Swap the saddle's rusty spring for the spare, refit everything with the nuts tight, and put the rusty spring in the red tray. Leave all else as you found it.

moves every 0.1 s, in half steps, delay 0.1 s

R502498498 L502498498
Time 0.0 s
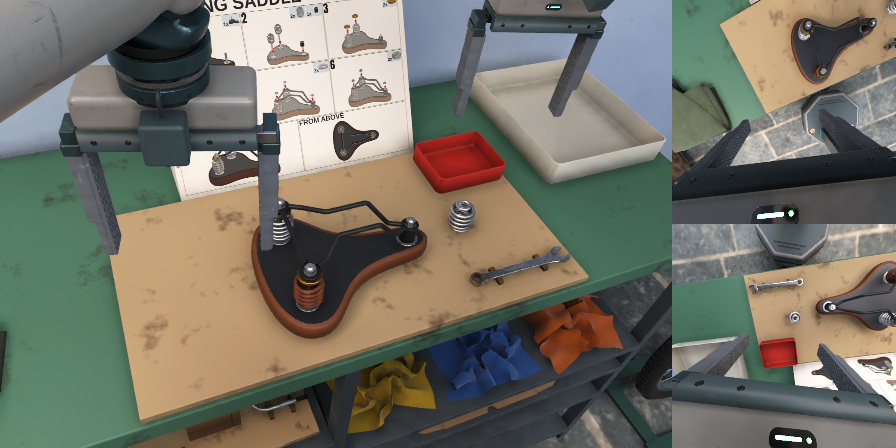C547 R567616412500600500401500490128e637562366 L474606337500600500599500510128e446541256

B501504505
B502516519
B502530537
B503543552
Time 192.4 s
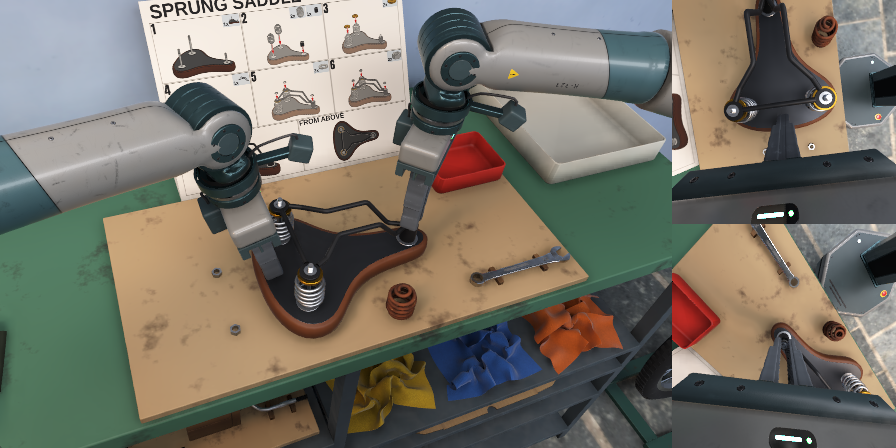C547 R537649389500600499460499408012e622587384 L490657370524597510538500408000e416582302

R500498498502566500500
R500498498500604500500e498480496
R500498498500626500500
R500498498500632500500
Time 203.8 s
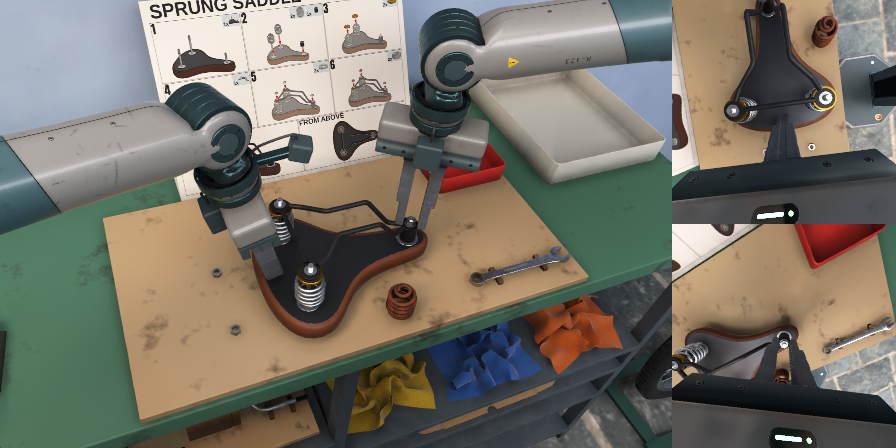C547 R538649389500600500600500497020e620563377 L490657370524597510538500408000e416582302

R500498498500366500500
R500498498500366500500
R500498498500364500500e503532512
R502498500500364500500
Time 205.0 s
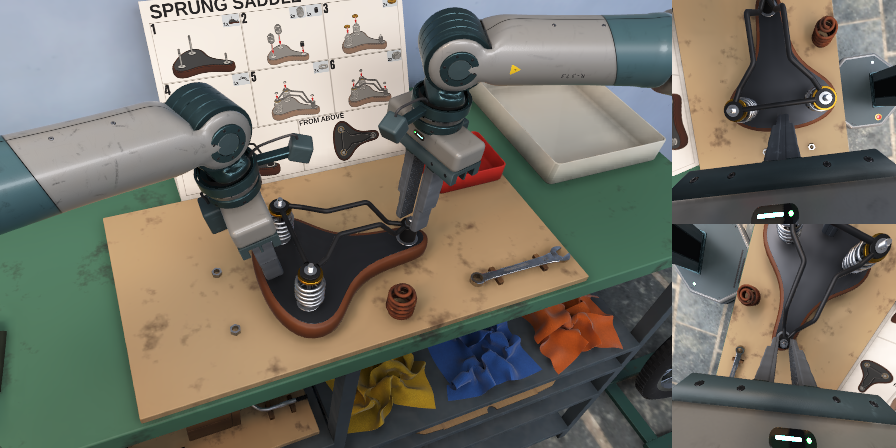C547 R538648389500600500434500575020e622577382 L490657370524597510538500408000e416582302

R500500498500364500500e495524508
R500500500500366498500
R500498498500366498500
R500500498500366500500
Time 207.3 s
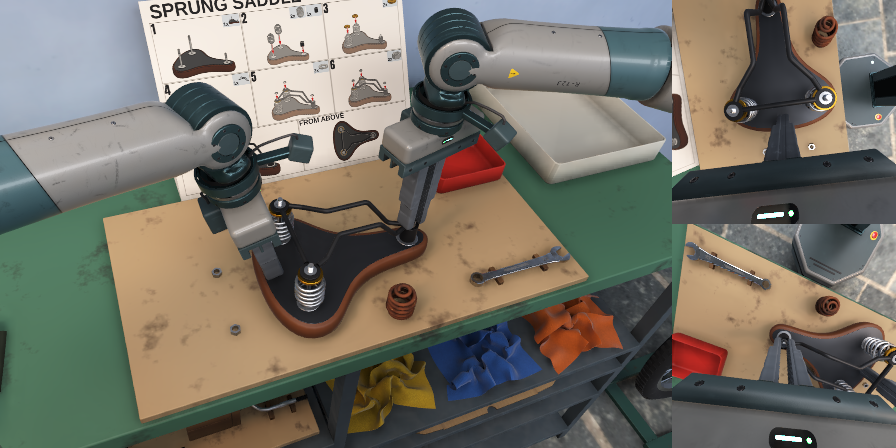C547 R537649389500600500414500449012e622584384 L490657370524597510538500408000e416582302

R500498498500636500500e496478496
R500498498500636500500
R500498498500636500500
R500498498500636500500e494476494
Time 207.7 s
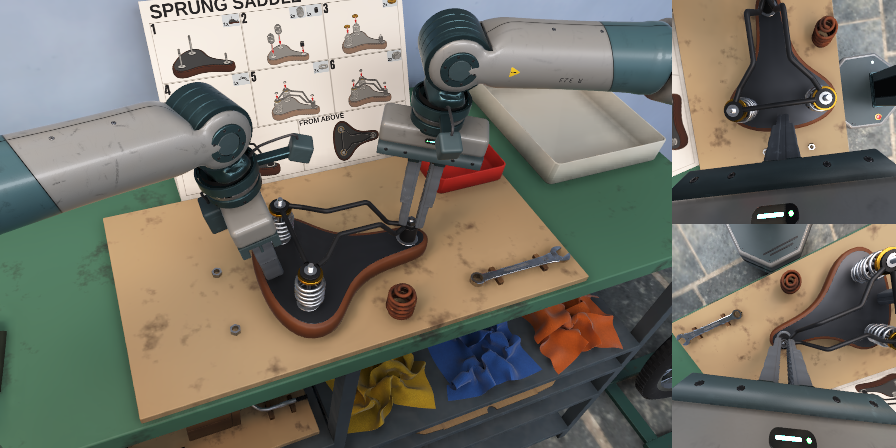C547 R538649389500600500404500527012e622581383 L490657370524597510538500408000e416582302

R500498498500636500500
R500498498500636500500
R500498498500636500500
R500498498500638500500e490476493
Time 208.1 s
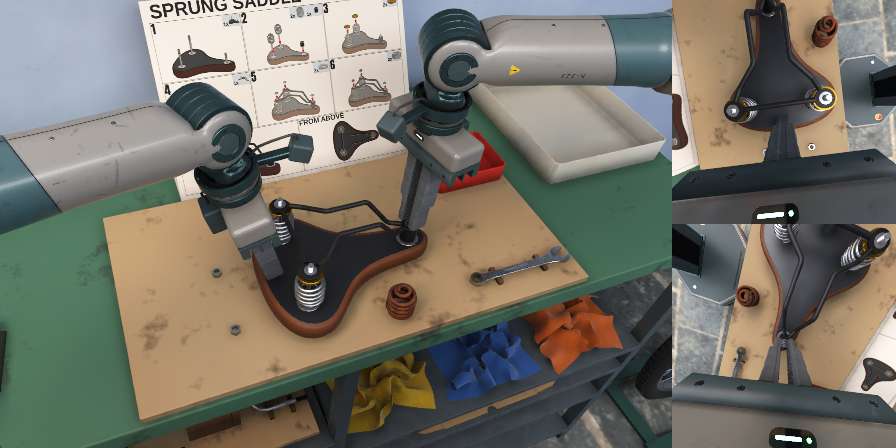C547 R538649389500600500454500589012e622577382 L490657370523597510538500408000e416582302

R500498498500638500500
R500498498500638500500
R500498498500636500500e491472491
R500498500500636500500
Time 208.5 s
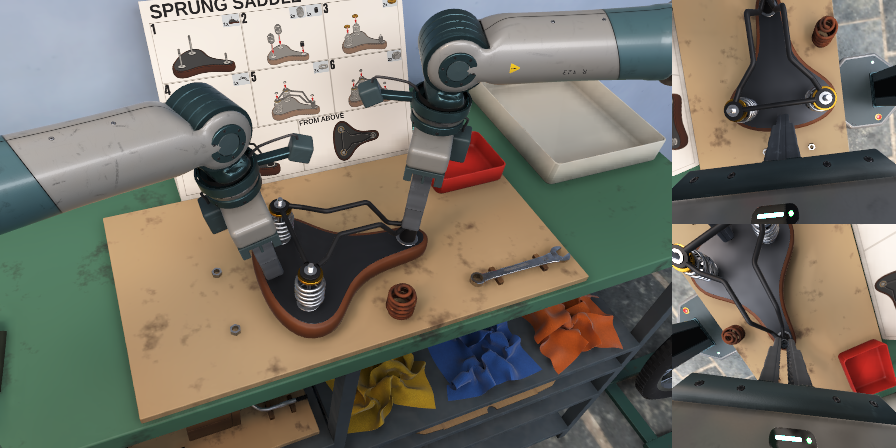C547 R538649389500600500533500594012e622572380 L490657370524597510538500408000e416582302

R500498500500636500500
R500498500500636500500e489470489
R500498500500636500500
R500498500500636500500
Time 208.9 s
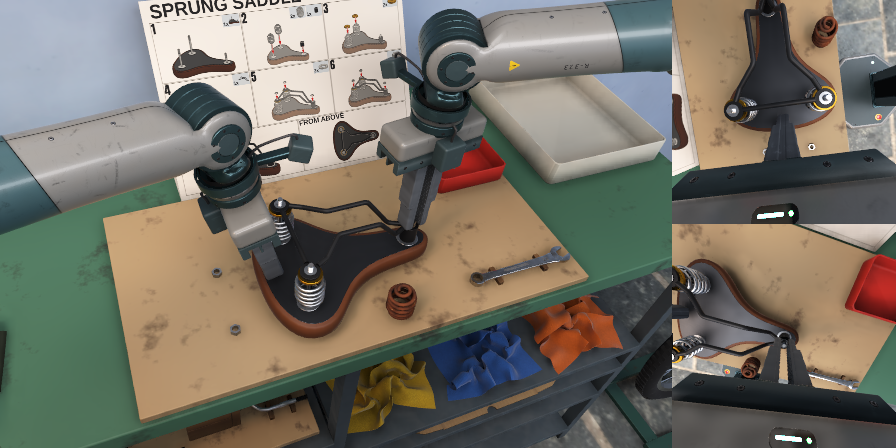C547 R538649389500600500591500541012e621567379 L490657370524597510538500408000e416582302

R500498500500638500500
R500498500500638500500e485466485
R500498498500640498500
R500498498500632498500
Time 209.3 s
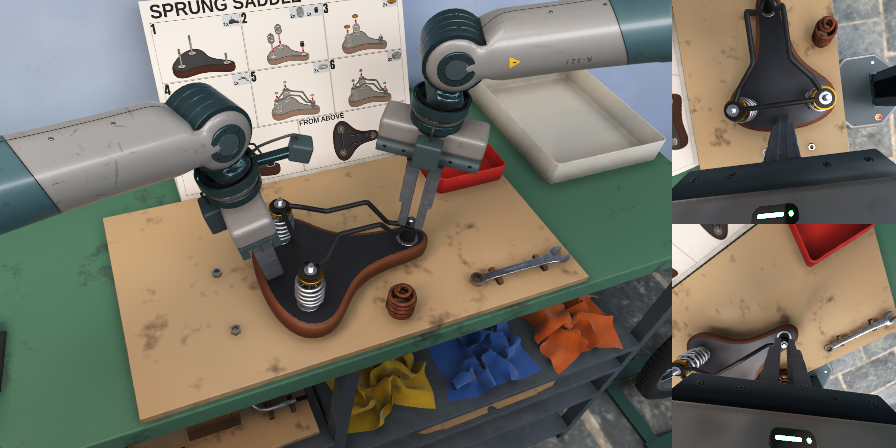C547 R538649389500600499593500462012e620562376 L490657370524597510538500408000e416582302

R500498498500596500500
R500498500500552500500
hold
hold
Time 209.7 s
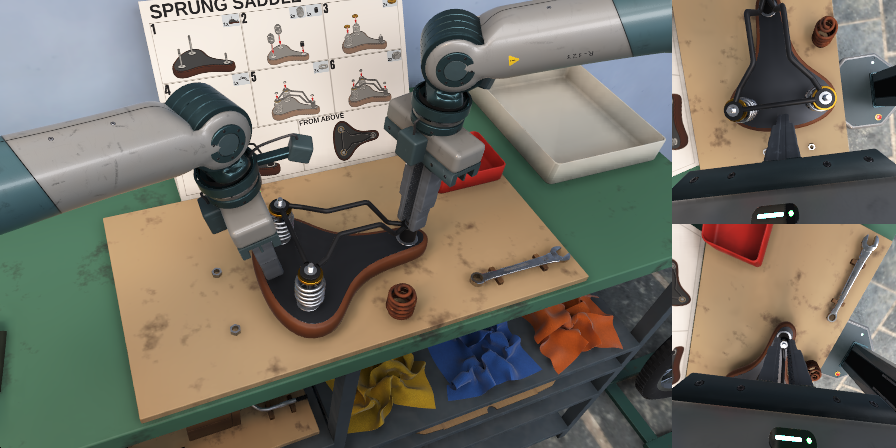C547 R537649389499600500556500417014e618557374 L490657370524597510538500408000e416582302

hold
R500498500500502500510
R500498500500502500507
hold
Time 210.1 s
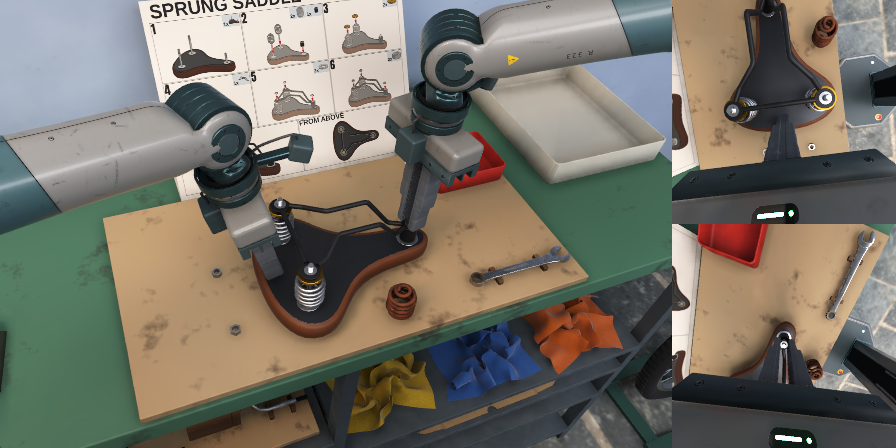C547 R537649389500600500554500416023e618557374 L490657370524597510538500408000e416582302

R502500498
hold
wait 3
R500496498 L500504498
R500480498500492500500 L488490493498498504500
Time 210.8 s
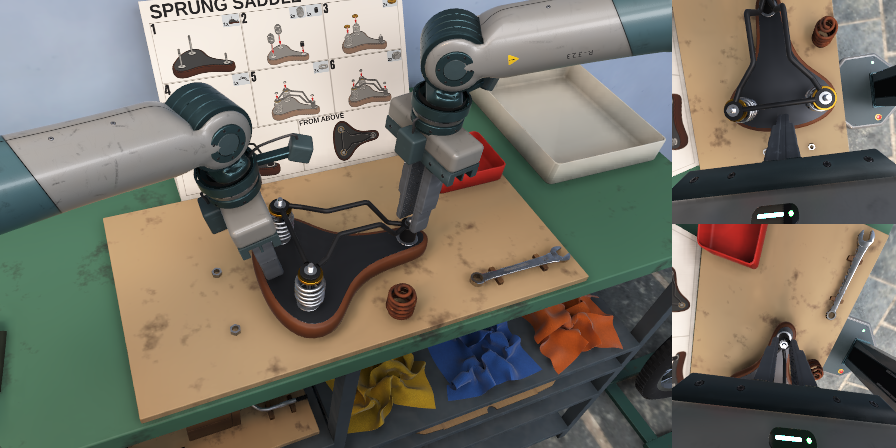C547 R538649389500600499553500415021e618557374 L490657370524597510538500408000e416582302

R502462498500480502500 L475474490493492508500
R504460500499446508500 L456466495487462509500e508464495
R508468501499412514500 L444468502481428511520e514456497
R510482501499390518500 L441480512477402509500e518458501
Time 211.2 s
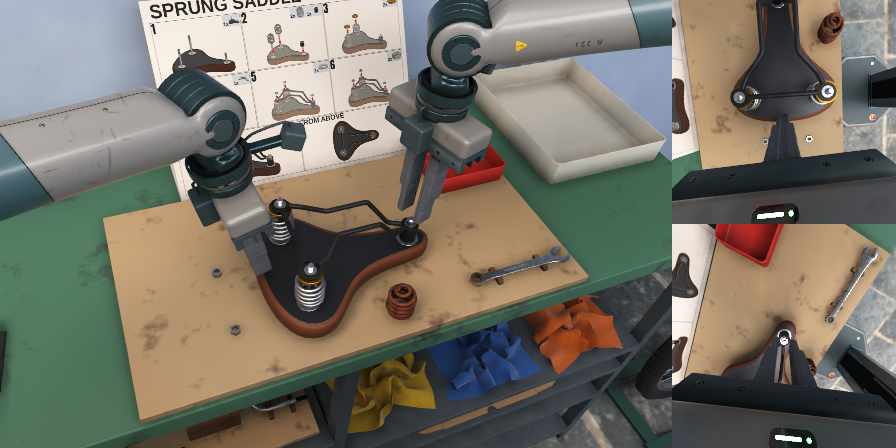C547 R538644389497600499568501427021e620556373 L485654369519598508549497413000e417579301

R512492503501380520500 L443492520477388509500e522466507
R510496503505378520500e549554515 L444498522480384507500e523470512
R510498503509378523500e547552513 L447504521483382509500e525474514
R508496501512378525500 L457510515485384509500e527476518
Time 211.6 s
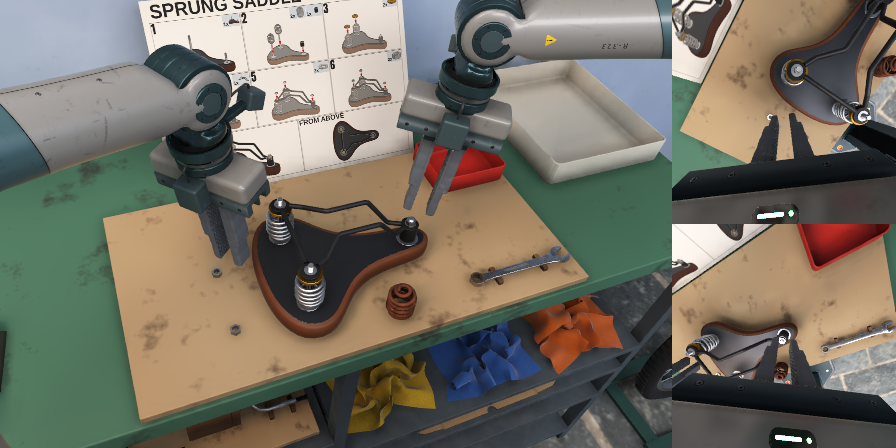C547 R539642390488599495599511489021e629565376 L475652373510599504592492462020e420572301

R510496501514380525500 L469520510487388511500e529480520
R510498501518380527500 L482528505491400509500e529486524
R510500503520380527500 L492532501493416510500e527490522
R508500503524382530500 L496526500498438506500
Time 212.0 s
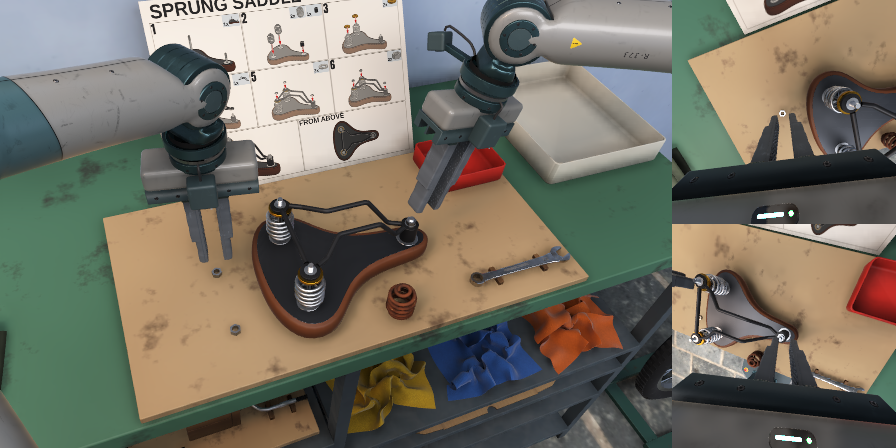C547 R541642391478597491578523558021e638573377 L470656375503600501597497526020e424568303

R508500503526382530500 L498518500500458504500
R508498501528384530500 L498510498500476502500
R508498501530388530500
R508498501530402528500e530542498
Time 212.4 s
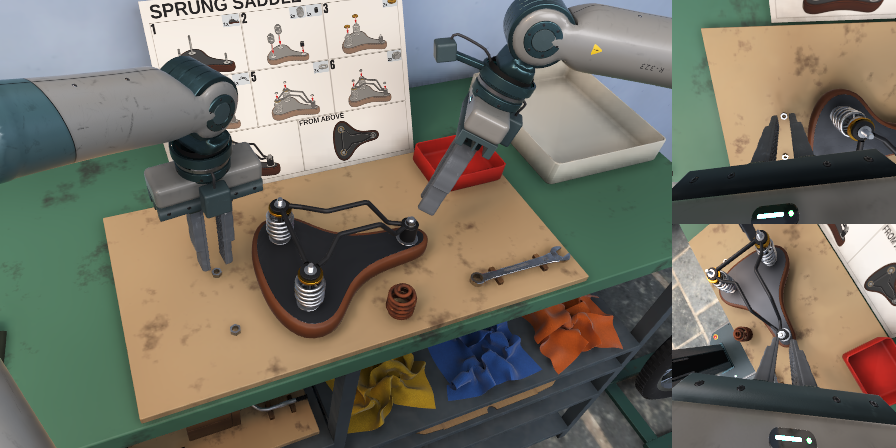C547 R542642391469594487518519597021e645583378 L470659375500600500587500549020e426567305

R506498500526416526500e524534498
R504498498521438519500
R502502498515456513540
R498512498507476508540
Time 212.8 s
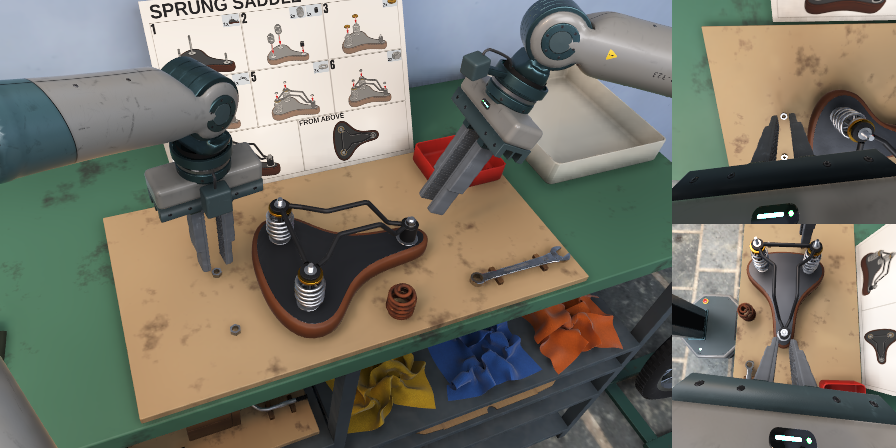C547 R544642392462591485469503595022e650589377 L470660375500600500587500549020e427567305

R494522496504488504540
R490526493500496502520
R490524493500500500500
hold
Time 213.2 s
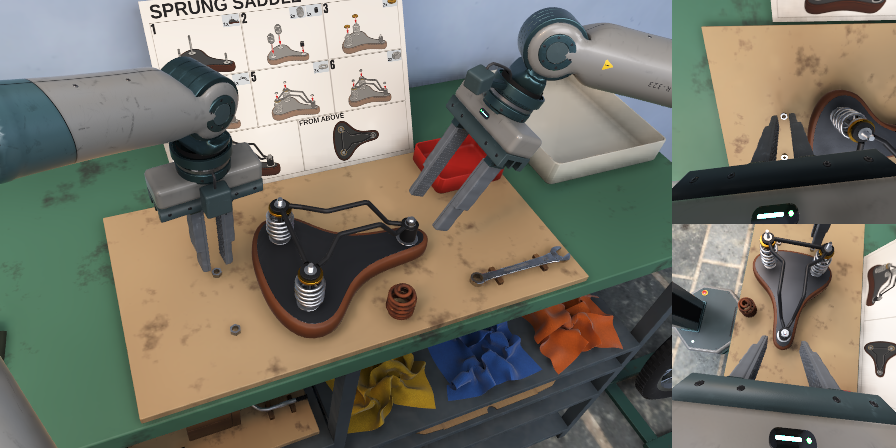C547 R543646391461591484462500592061e650592377 L470660375500600500587500549020e427567305

hold
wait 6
R498498496
hold
hold
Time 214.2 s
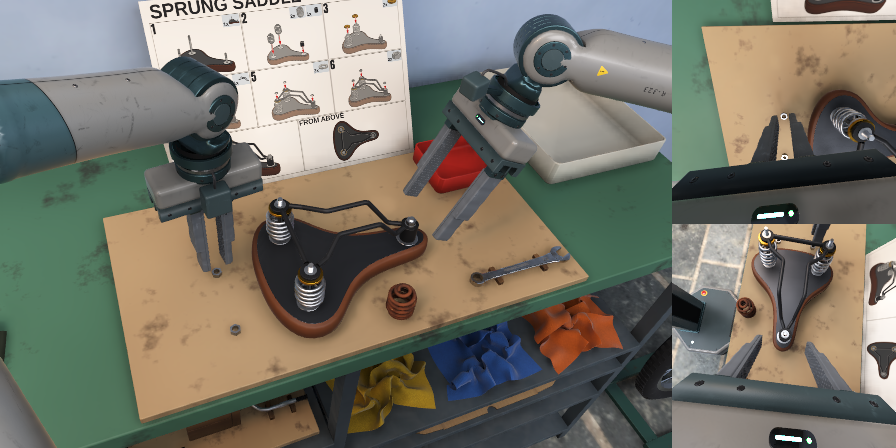C547 R542647391461591484462500593081e650593378 L470660375500600500587500549020e427567305

hold
R492514495
R487530491
R479548489
R475556486 L500502498
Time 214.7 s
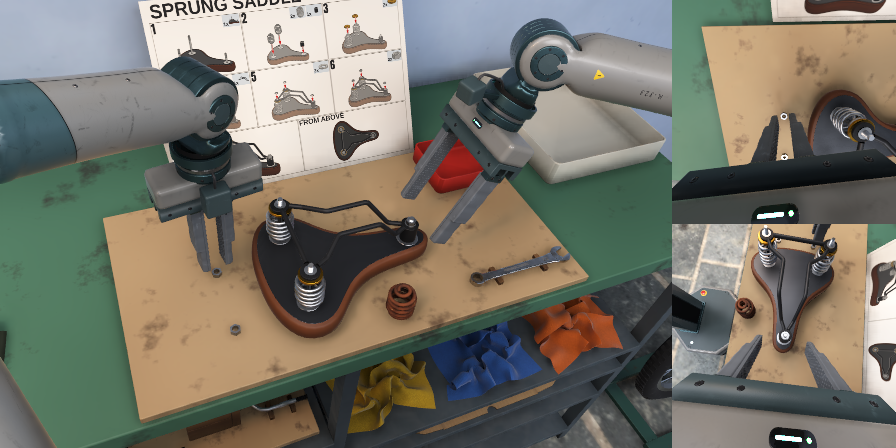C547 R541650390461591484462500593081e648595378 L470660375500600500587500549020e427567305

R473558486e475522512 L500514498500502500500
R473556486 L500528496
R479544489 L500534496
R485532491 L500532498500502500500
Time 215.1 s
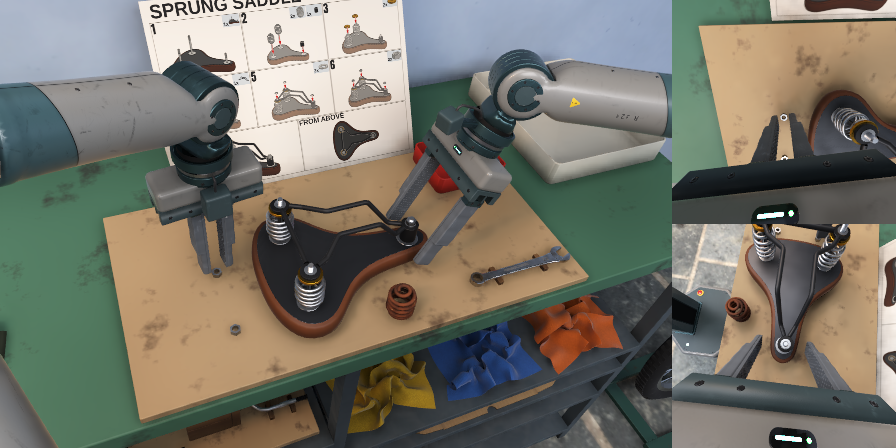C547 R537659389461591484462500593081e646598380 L470662375500600500587500549020e426568306

L500520498
R496506496
hold
hold
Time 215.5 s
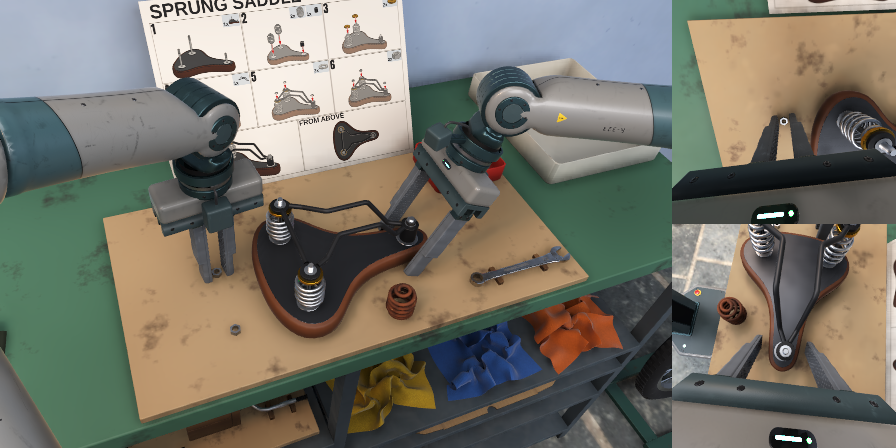C547 R535664388461591484462500593081e644600381 L470666375500600500588500548020e426570307

R500498498500500500460 L500498498500500500480
R500498498500500500460
R500498498500500500460
R500498498500500500460
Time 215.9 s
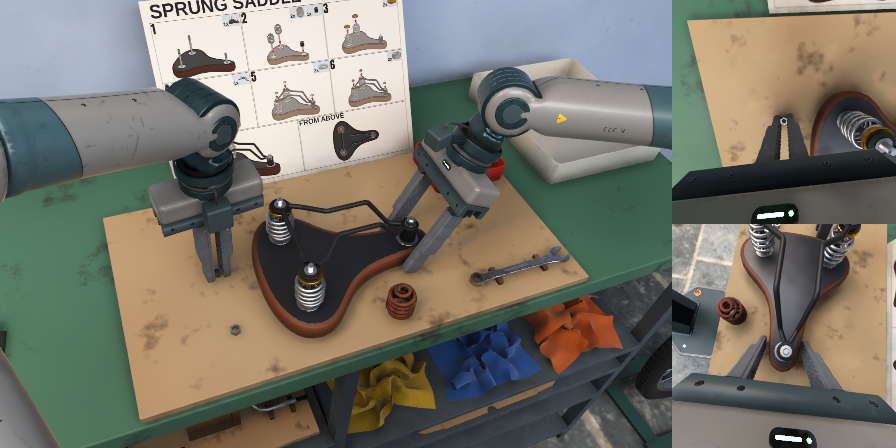C547 R535664388461591484462500593056e644600381 L470666375500600500588500548011e426570307

R500498498500500500490
R500498498500500500490
R500498498500500500490
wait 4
L500476498500484500500
L500450498500466500500
L500412498500442500500e517446483
L500388498500424500500e525428480
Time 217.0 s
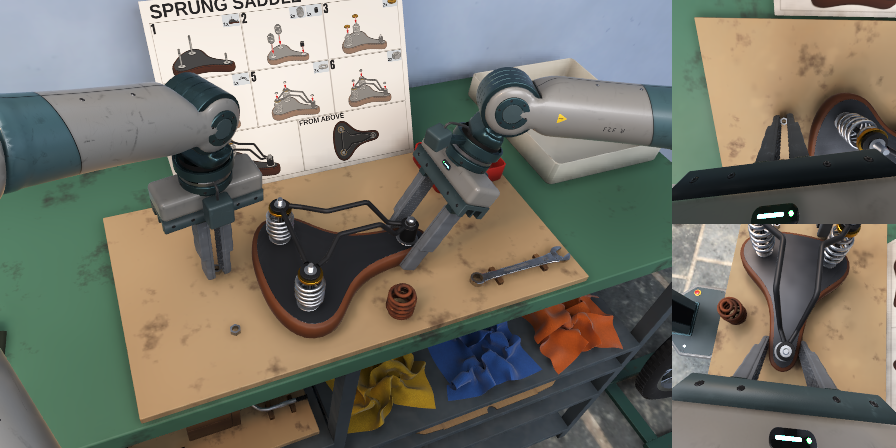C547 R535664388461591484462500593055e644600381 L470663375500600500584500555012e427568307

L506372500500410500500e535420478
L518374507500402500500e547422487
L545400523500398500500e569436512
L572434539500398502500e588452538
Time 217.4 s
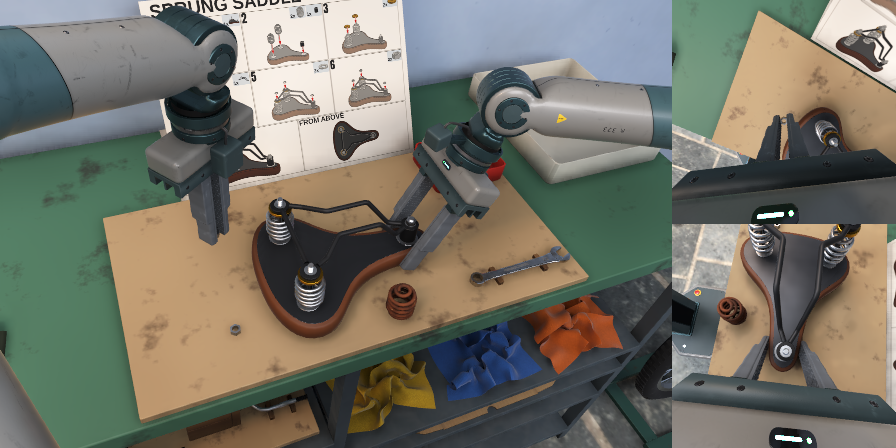C547 R535664388461591484462500593055e644600381 L471643376500600500547500588012e432555302

L585468546500410502500e589478554
L581488543500428500500e569504555
L562498532502450498500e545514543
L541500521502466498500
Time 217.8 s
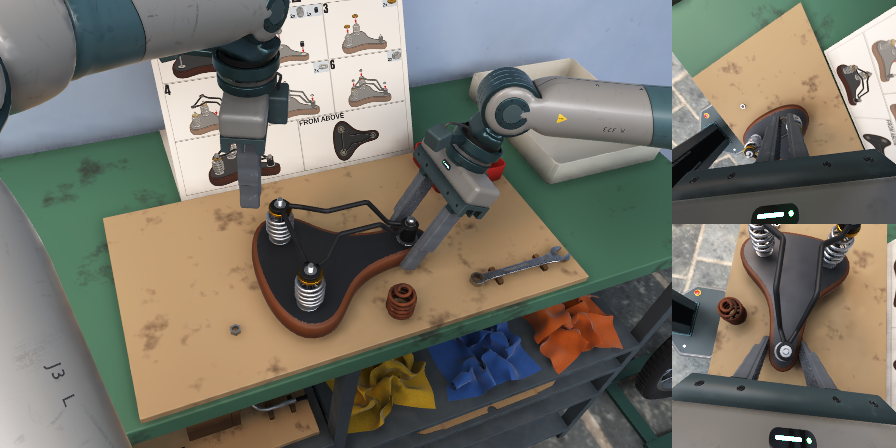C547 R535664388461591484462500593055e644600381 L484635383499600499494501600012e446549309

L523500510
L510498503500492500500
hold
hold
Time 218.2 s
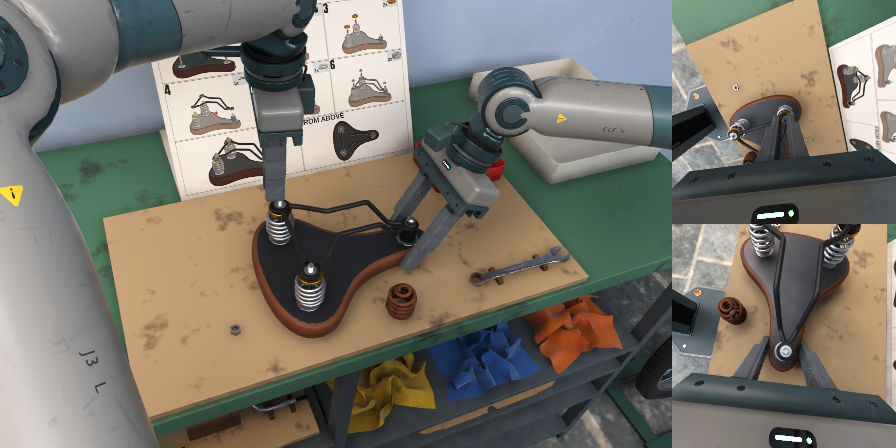C547 R535664388461591484462500593055e644600381 L489635386500600500479500598012e450550312

hold
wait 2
L506504500
L514508503
L514512503
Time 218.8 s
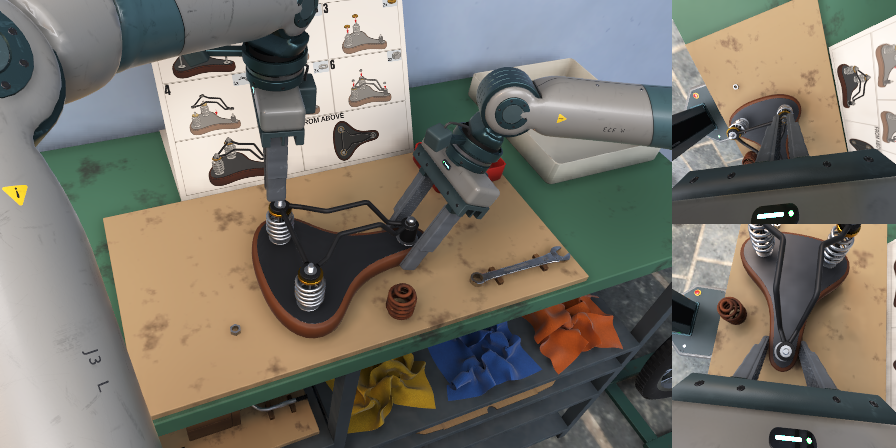C547 R535664388461591484462500593055e644600381 L490635386500600499479501598012e450550312

L508512501
L500512498
L498512498
L498512498
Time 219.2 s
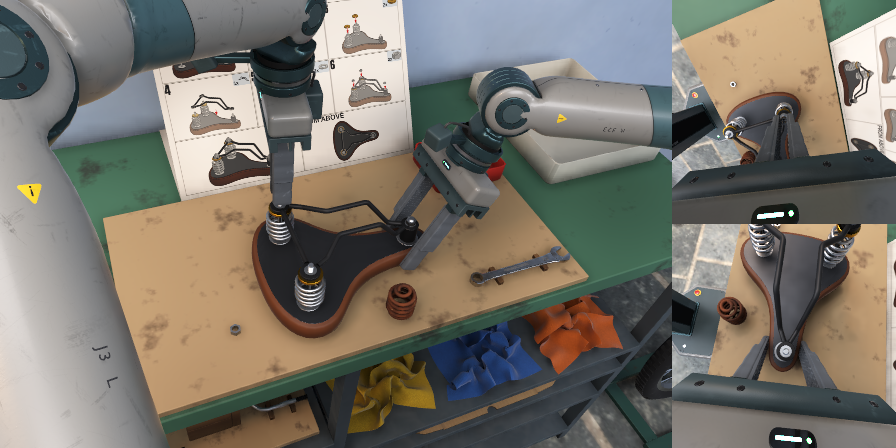C547 R535664388461591484462500593055e644600381 L491638387500600499479501598012e451551314

L500512498
hold
hold
hold
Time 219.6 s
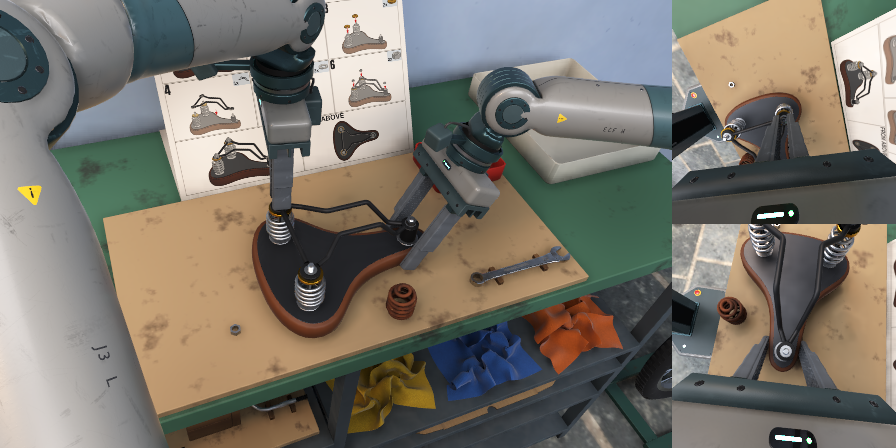C547 R535664388461591484462500593055e644600381 L491640387500600499479501598012e451552314

L498500498502544500500
L498500498502590500500e479530509
L498500498500624500500
L498500498500634500500e475540510
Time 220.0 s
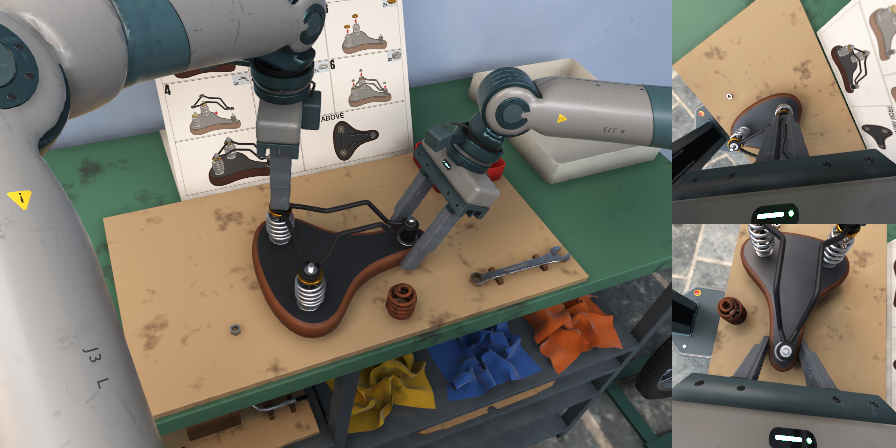C547 R535664388461591484462500593055e644600381 L491640387500600500510500600012e449554315

L500500498500638498500
L500500498500638498500e479540511
L500500498500638500500
L500500498500638500500
